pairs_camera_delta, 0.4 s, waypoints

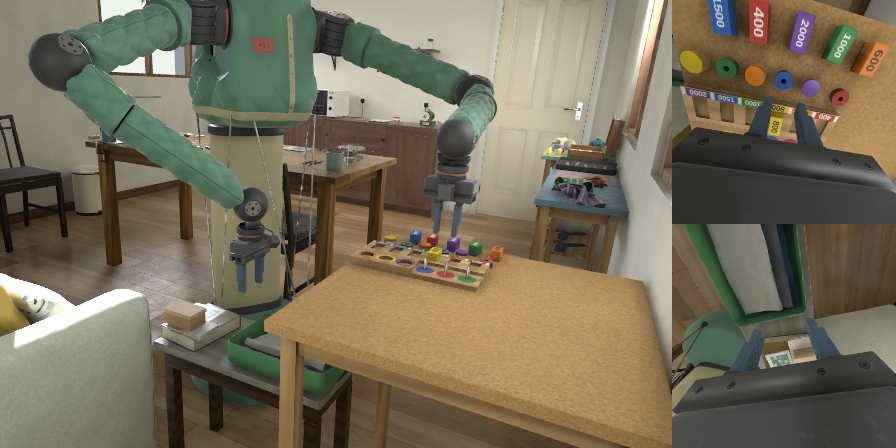R -220 151 1267, -5 96 28, -46 23 -86, 60. L 254 13 1140, -5 96 28, 88 17 -44, 31. Base. Camera 1151, 5 -96 -28

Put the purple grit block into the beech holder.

R: position x=+0 y=+0 z=+0 | L: position x=+37 y=-9 z=+66 rotation rx=-0.1 ry=+1.3 rz=+0.3 | base forward=+0 left=+0 turn_left=+0.0
